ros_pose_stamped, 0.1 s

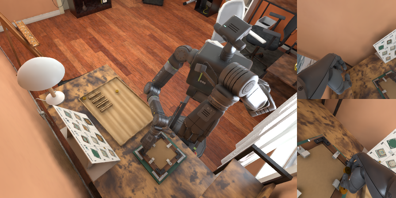R 502 -118 59, 0 0 -100, 100 -5 0, 10, tips 18 29 106, 18 64 108, 7 45 63, -10 43 56, -22 41 51. L 581 34 621, 0 0 -100, -97 25 0, 6, tips 17 -32 106, 18 -62 108, 6 -43 74, -10 -41 66, -22 -39 59. Base. Camera 893 35 1145, -53 -27 -81, -56 82 8
right_pose: {position: {x: 0.5015, y: -0.1177, z: 0.0585}, orientation: {x: 0.726, y: 0.688, z: 0.002, w: 0.000}}
right_gripper: {position: 0.0099}
right_thumb: {thumb_x: 0.0184, thumb_y: 0.0295, thumb_z: 0.1061}
right_index: {index_x: 0.0177, index_y: 0.0635, index_z: 0.1076}
right_middle: {middle_x: 0.0067, middle_y: 0.0453, middle_z: 0.0628}
right_ring: {ring_x: -0.0098, ring_y: 0.0426, ring_z: 0.0561}
right_little: {little_x: -0.0218, little_y: 0.0413, little_z: 0.0511}
left_pose: {position: {x: 0.5808, y: 0.0344, z: 0.6206}, orientation: {x: -0.613, y: 0.790, z: 0.001, w: 0.001}}
left_gripper: {position: 0.0057}
left_thumb: {thumb_x: 0.0172, thumb_y: -0.0320, thumb_z: 0.1061}
left_index: {index_x: 0.0177, index_y: -0.0621, index_z: 0.1084}
left_middle: {middle_x: 0.0065, middle_y: -0.0434, middle_z: 0.0743}
left_ring: {ring_x: -0.0097, ring_y: -0.0405, ring_z: 0.0663}
left_little: {little_x: -0.0217, little_y: -0.0386, little_z: 0.0593}
base: {forward: 0.0000, left: 0.0000, turn_left: 0.000}

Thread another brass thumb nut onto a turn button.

right_pose: {position: {x: 0.5011, y: -0.0568, z: 0.0591}, orientation: {x: 0.670, y: 0.742, z: 0.002, w: 0.000}}
right_gripper: {position: 0.0000}
right_thumb: {thumb_x: 0.0183, thumb_y: 0.0342, thumb_z: 0.1039}
right_index: {index_x: 0.0187, index_y: 0.0565, index_z: 0.1046}
right_middle: {middle_x: 0.0067, middle_y: 0.0445, middle_z: 0.0625}
right_ring: {ring_x: -0.0099, ring_y: 0.0424, ring_z: 0.0562}
right_little: {little_x: -0.0212, little_y: 0.0405, little_z: 0.0518}
left_pose: {position: {x: 0.5809, y: 0.0345, z: 0.6204}, orientation: {x: -0.613, y: 0.790, z: 0.001, w: 0.001}}
left_gripper: {position: 0.0056}
left_thumb: {thumb_x: 0.0168, thumb_y: -0.0320, thumb_z: 0.1066}
left_index: {index_x: 0.0174, index_y: -0.0618, index_z: 0.1083}
left_middle: {middle_x: 0.0065, middle_y: -0.0434, middle_z: 0.0745}
left_ring: {ring_x: -0.0097, ring_y: -0.0406, ring_z: 0.0662}
left_little: {little_x: -0.0215, little_y: -0.0386, little_z: 0.0593}
